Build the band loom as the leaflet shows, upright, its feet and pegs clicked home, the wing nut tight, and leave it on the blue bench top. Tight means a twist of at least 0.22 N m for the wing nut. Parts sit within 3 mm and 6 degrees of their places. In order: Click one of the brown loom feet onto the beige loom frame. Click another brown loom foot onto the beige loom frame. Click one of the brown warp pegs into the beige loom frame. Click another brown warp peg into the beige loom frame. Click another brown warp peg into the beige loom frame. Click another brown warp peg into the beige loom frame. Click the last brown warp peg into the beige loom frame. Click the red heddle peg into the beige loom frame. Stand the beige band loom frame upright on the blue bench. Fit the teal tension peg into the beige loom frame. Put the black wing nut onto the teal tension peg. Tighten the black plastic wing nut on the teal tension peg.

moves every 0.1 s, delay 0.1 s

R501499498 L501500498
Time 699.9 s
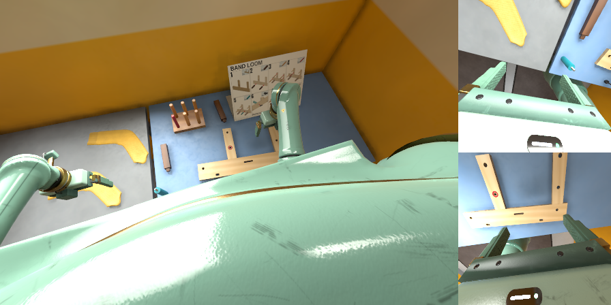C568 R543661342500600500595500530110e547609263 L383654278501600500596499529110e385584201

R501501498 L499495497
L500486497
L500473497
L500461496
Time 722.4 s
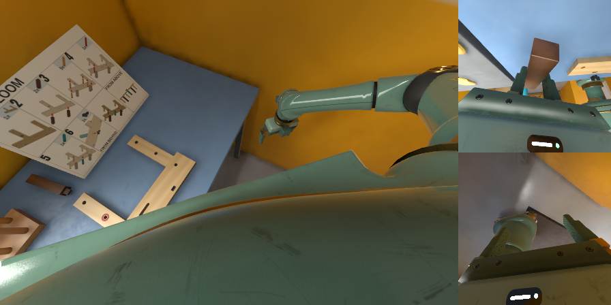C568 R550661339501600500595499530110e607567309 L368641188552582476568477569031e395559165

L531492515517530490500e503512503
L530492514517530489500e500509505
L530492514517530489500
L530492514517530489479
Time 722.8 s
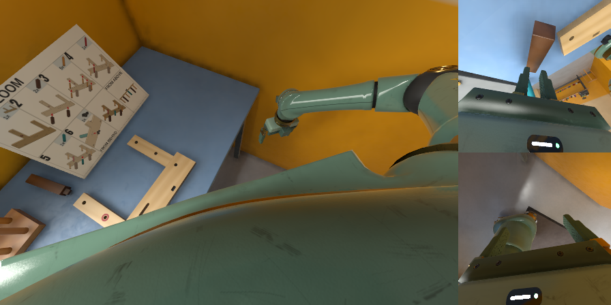C568 R550661339501600500595499530110e607567309 L380637194552581473585453525021e402563161

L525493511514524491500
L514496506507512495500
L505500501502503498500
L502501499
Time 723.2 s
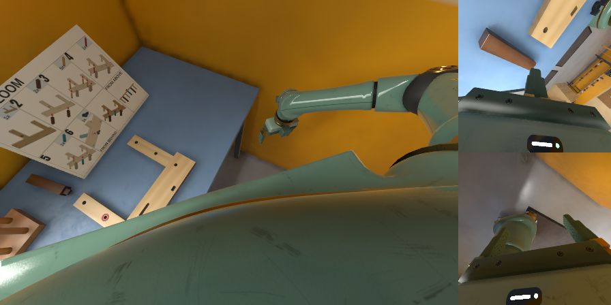C568 R550661339501600500595499530110e607567309 L387635198553580471582444493000e404564159

hold
L502499499500500500540
L501500500498498502540
L500502500496494503538
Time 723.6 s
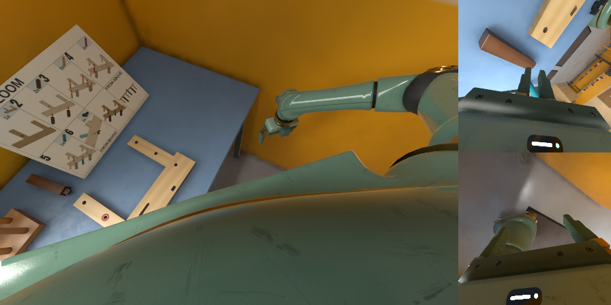C568 R550661339501600500595499530110e607567309 L387635198553580471582444494031e404564159

L499504500492489505500
L497505501487484508500
L494506502483478512500
L493506502480473515500e478496518
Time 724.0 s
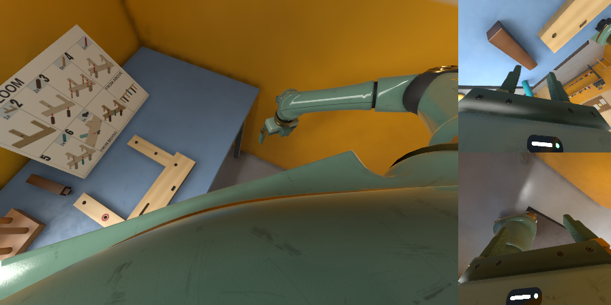C568 R550661339501600500595499530110e607567309 L385637199550581469586455523054e400561162

L493507502480472516500e483504518
L493507502482474515500e486508518
L494506502485477513500e485504517
L496505501487481511500e484500517
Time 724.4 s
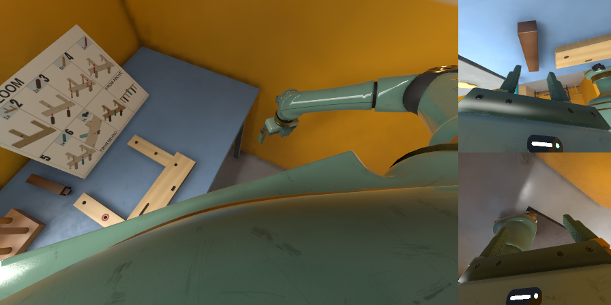C568 R550661339501600500595499530110e607567309 L381640201546582465576485563054e396561165

L498506500490485509500
L499509500494489506500
L501511500497494504500
L502511500
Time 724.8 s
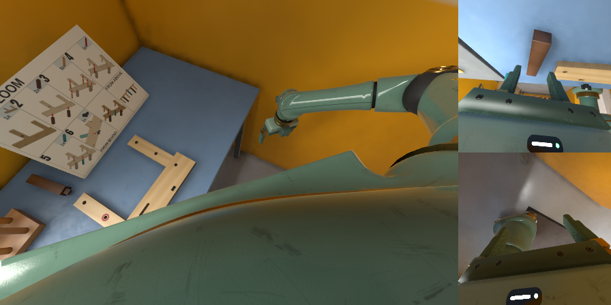C568 R550661339501600500595499530110e607567309 L379644201544582463565500576054e394561167

L502508499
L502504499500500500500
hold
L503501499
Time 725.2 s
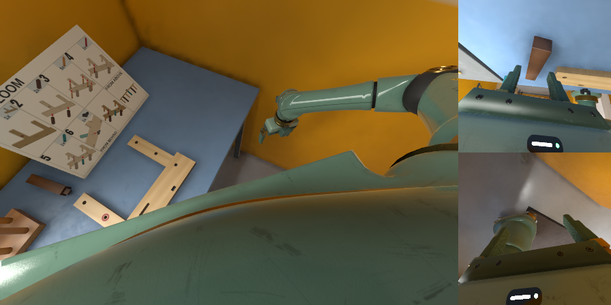C568 R550661339501600500595499530110e607567309 L379646201544582463564500577054e394563168

hold
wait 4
L502500498
hold
hold
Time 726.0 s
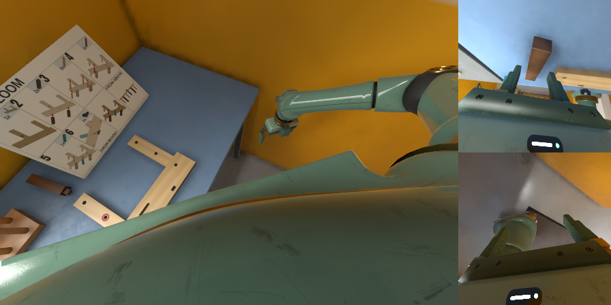C568 R550661339501600500595499530110e607567309 L379646201544582463564500576054e394563168

hold
L506505496
L510512493
L512516491
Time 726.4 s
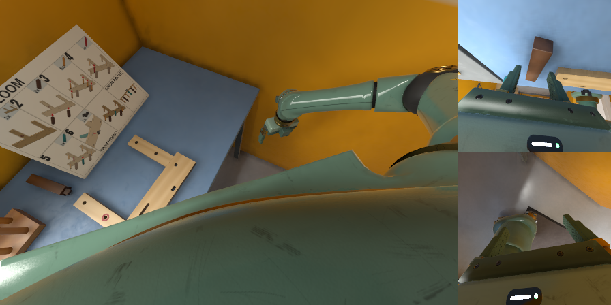C568 R550661339501600500595499530110e607567309 L381649200544582463565500576054e395564168

L512517490
L510514492
L507510495e502514508
L505504497
